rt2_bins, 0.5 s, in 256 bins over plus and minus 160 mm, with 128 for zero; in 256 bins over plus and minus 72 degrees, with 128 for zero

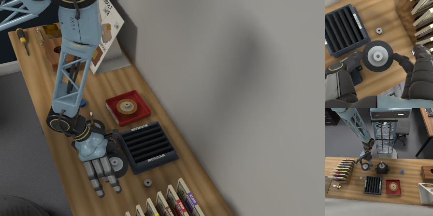R 536 -190 923, 44 -25 -86, -49 -87 0, 83, tips 0 -57 176, 30 100 174, 0 50 178, -30 106 171. Camera 297 -812 1944, 37 57 -74, 89 -45 9

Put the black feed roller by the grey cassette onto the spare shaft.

0 124 172 198 127 127 111 141 128 128 128 128 126 129 128 128 128 128 123 131
